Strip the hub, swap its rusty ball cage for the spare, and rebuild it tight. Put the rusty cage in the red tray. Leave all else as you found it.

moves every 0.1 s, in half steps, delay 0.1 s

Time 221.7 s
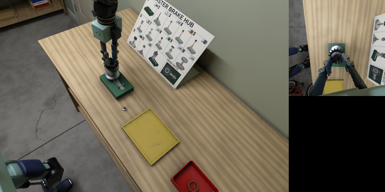C557 R477639386500600500550500586037e433535318

R500500500500392500500
R500500500500392500500
R500500500500390500500
R500500500500390500500
R500500500500392500500
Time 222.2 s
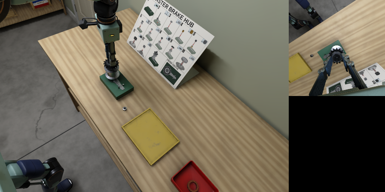C557 R477639386501600500451500587037e439535314

R500500500500390500500
R502500500500390500500
R502500500500392500500
R500500500500390500500
R500500500500392500500
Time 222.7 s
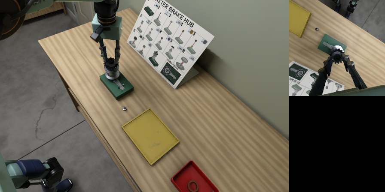C557 R477639386500600500400500502037e445536311

R500500500500388500500e531514482
R500500500500390500500
R501500498500390500500
R500500500500392500500
R500502500500392500500
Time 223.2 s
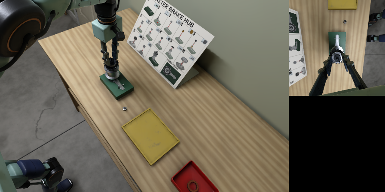C557 R477639386500600500449500414037e453540307

R500500500500392500500
R500500500500390500500
R500500500500392500500
R500500500500392500500
R500500500500392500500
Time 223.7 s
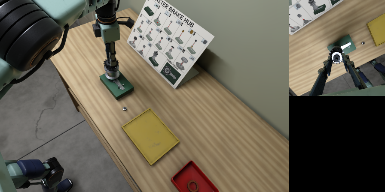C557 R477639386500600500549500413037e459544304

R500500500500396500500e526522487
R500500500500436500500
hold
hold
R500500500500500500463
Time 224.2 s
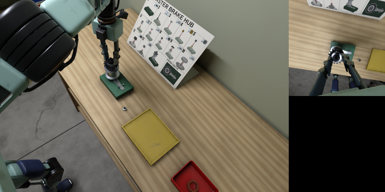C557 R477639386500600500590500456037e463548302

hold
hold
R502500500500502500500
hold
hold
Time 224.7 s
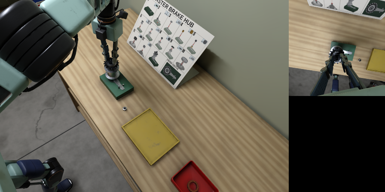C557 R477639387500600500590500455025e463548302

R501500498500508500500
R501500498500546500500
R502502500500588500500
R502502500500606500500
R502502500500612500500
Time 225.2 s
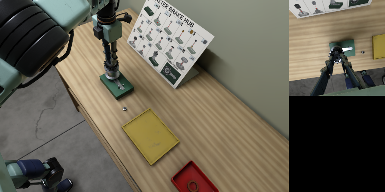C557 R477639386500600500562500422025e461546303

R502502500500612500500
R502502500500610500500
R502502500500612500500
R502502500500612500500
R502502500500608500500
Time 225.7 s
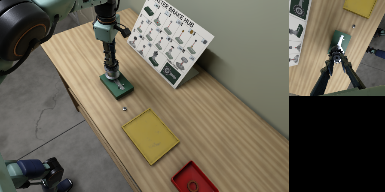C557 R477639386500600500461500408025e455541306

R502502500500608500500e480490511
R502502500498610500500
R500502500498610500500
R500502498500610500500
R500502498500612500500
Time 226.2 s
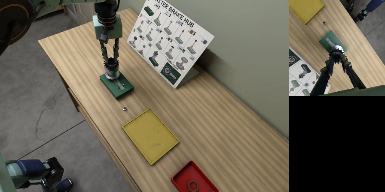C557 R477639386500600500401500487025e448538309

R500502500498610500500
R500502500498608500500
R500502500498608500500
R500502500500610500500
R500502500500610500500
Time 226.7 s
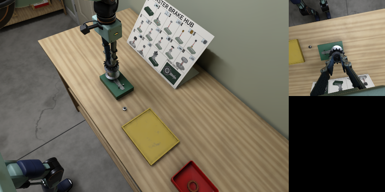C557 R477639386500600500439500580025e441535313

R500502500500608502500
R500502500500612502500e484500510
R500502500500612500500
R500502500498610500500
R500502502498608500500
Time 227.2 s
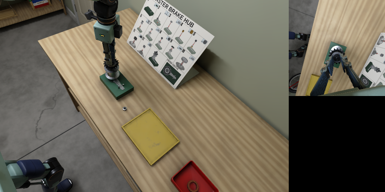C557 R477639386500600501539499592025e435535316

R500502500498608500500
R500504500498608500500
R500504500498608500500
R500504500498610500500
R500504500498608500500
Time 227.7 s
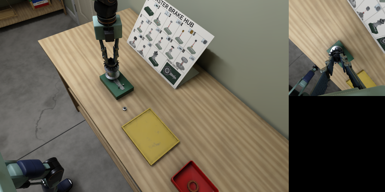C557 R477639386500600501599500513025e429535321

R498504500498600500500
R498504500498562500500
R500504500500522500500
R500504500500504500500
hold
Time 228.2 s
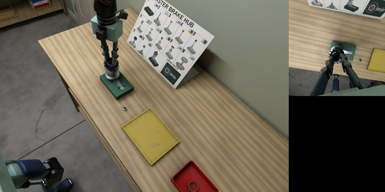C557 R477639386500600500589500455025e424536324

hold
R500504500500498500512
hold
hold
R500500500
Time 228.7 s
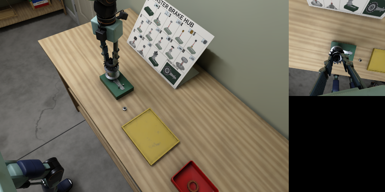C557 R477640386500600500589500455037e424536324

R500498500500492500500
R500500500500454500500
R500500500500412500500
R500500500500394500500
R500498500500390500500
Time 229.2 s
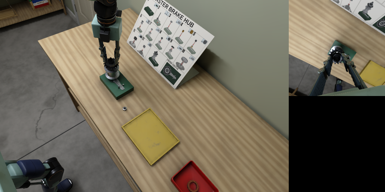C557 R477640386500600500600500499037e426536322

R500498500500390500500
R500498500502392500500e530494480
R500500502502388500500
R502500500500390500500
R500502500500390500500
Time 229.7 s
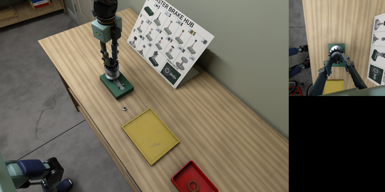C557 R477639386500600500551499586037e433535318

R500500500500390500500
R500500500500390500500
R500500500500390500500
R500500500500390500500
R500500500500392500500
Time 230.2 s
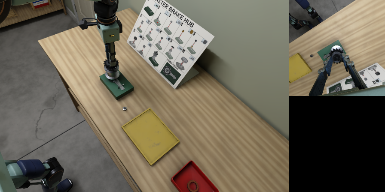C557 R477639386500600500451500587037e439535314

R502500500500390500500
R502500500500392500500
R500500500500392500500
R500500500500390500500
R500500500500388500500e531512484
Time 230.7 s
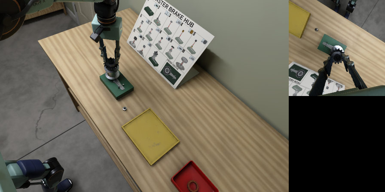C557 R477639386500600500400500501037e445537311

R500500500500392500500
R500500500500390500500
R500500500500390500500
R502500500500390500500
R500500500500392500500
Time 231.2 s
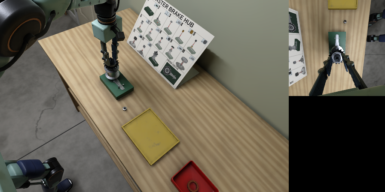C557 R477639386500600500449500414037e453540307

R500500500500392500500
R500500500500390500500
R500500500500390500500
R500500500500392500500
R500502498500392500500e527522485
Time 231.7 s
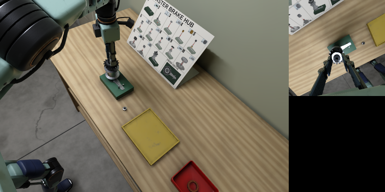C557 R477639386500600500549500413037e459544304

R500500500500398500500
R502500500500436500500
hold
hold
R500500500500502500463
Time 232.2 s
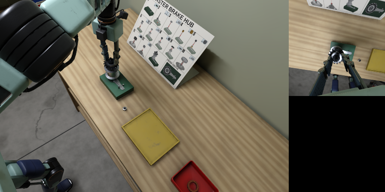C557 R477639386500600500590500456037e463548302

hold
hold
R502500500500500500500
hold
hold
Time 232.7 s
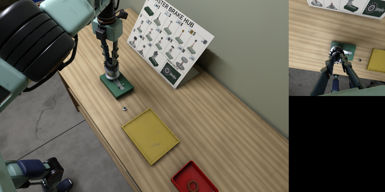C557 R477639387500600500589500455025e463548302

R501500498500508500500
R501500498500544500500
R501502498500584500500
R501502498500604500500
R502502500500608500500
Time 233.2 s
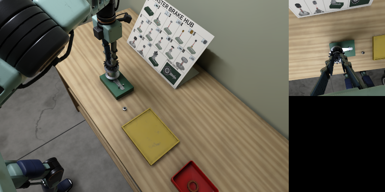C557 R477639386500600500563500423025e461546303

R502502500500610500500
R502502500500606500500
R502502500500608500500
R502502500500606500500e482490511
R502502500500604500500
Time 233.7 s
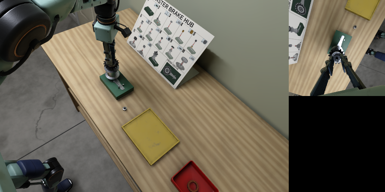C557 R477639386500600500467500406025e455541306

R502502500500606500500
R502502500498608500500
R500502500498608500500
R500502500500606500500
R500502500500606500500
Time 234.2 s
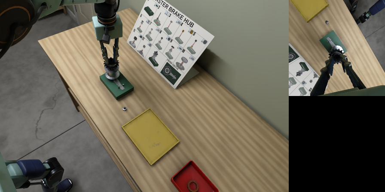C557 R477639386500600500403500478025e449538309

R500502500500606500500
R500502500498606500500
R500502500498608500500
R500502500500608500500
R500502500500606500500
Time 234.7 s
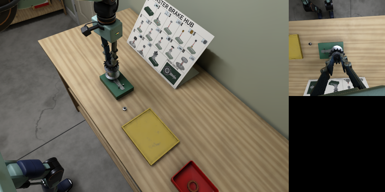C557 R477639386500600500429500571025e442536313

R502502500500608500500
R502502501500608500500e486498510
R502502501500608500500
R502502500500608500500
R502502500500608500500
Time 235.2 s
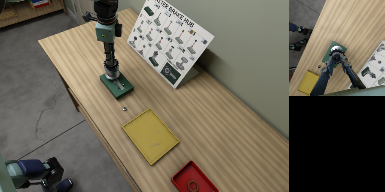C557 R477639386500600500523500597025e437535316

R500504500500606500500
R500504500500600500500
R500502500498564500500
R500502500498522500500
hold
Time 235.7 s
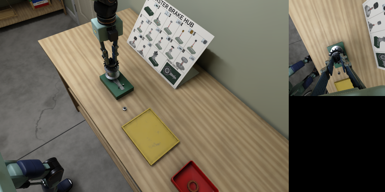C557 R477639386500600500584500554025e431535319

R500502500500502500500
R502502500500502500515
hold
hold
hold
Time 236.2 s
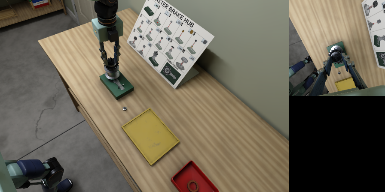C557 R477640386500600500585500553040e431535319

R498500500500492500500
R498500500500454500500
R500500500500412500500
R502500500502394500500
R500500500502390500500
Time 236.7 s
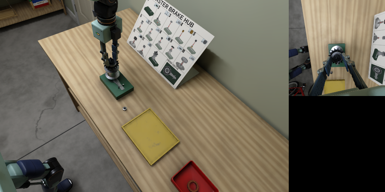C557 R477640386500600500554500584040e433535318

R500498500500390500500
R500496500500398500500
R500476500500436500500
R501454496500478500493
R509452479500492500500
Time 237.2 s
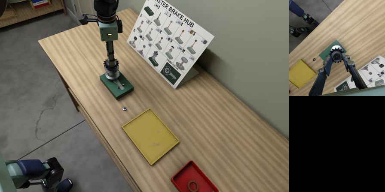C557 R477636386500600500476500597040e438534314

R520468456500492500500
R528484431500488500500
R533496417500484500500
R535512411500484500500
R536524415498484500500
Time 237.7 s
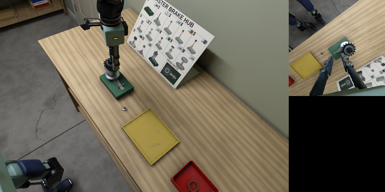C557 R484630370500600501465499594033e438526304

R534538421498484500500
R529554427498484500500
R524570438500484500500
R519580452500484500500
R514586467500484500500e539528500
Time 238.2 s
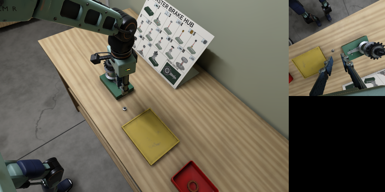C557 R492645350500600501451499587033e443525295

R511590477500484498500e541536508
R507584486500486498500
R503574495500488500500
R501552498500492500500
R500528500
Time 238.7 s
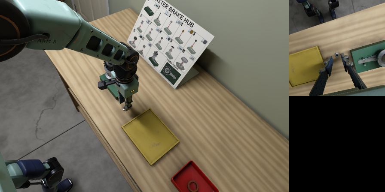C557 R494667346499600500440500580033e453534298

R498512500
hold
hold
hold
R500508500
R500516500
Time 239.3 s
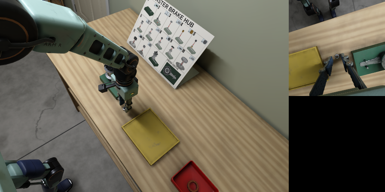C557 R494670346500600500439500580033e454536299

R500518500
R500516500
R500512500
R500508500
hold
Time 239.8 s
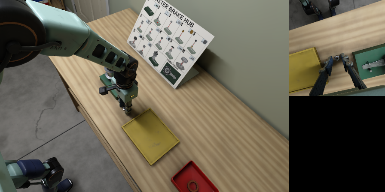C557 R494674346500600500439500580033e456538301

hold
R500500500500500500467
hold
hold
hold
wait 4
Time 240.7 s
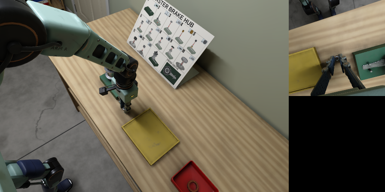C557 R494674346500600500439500580016e456538301

hold
hold
R500498500
R500488500
R500472500
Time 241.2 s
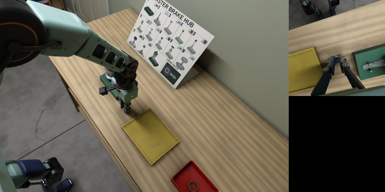C557 R494674346500600500439500580016e456538301

R499444502500492500500
R495418505500486500500
R492404517500482500500
R488404528498480500500
R484410541498480500500
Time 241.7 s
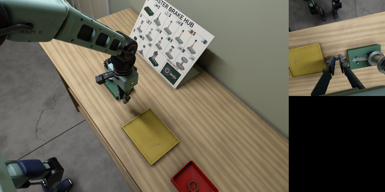C557 R493654348500600501431500572016e450530295

R479418555498482500500
R472432569500482500500
R468448578500482500500
R466460587500480502500
R465472589500482502500
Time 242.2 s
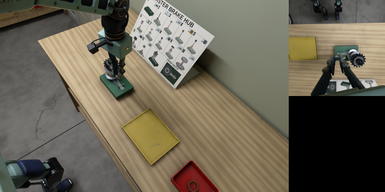C557 R485635366500600500419500559016e443526298

R466482585500484500500
R470490576502484500500
R477496555502488500500
R487500532502494500500
R495500514
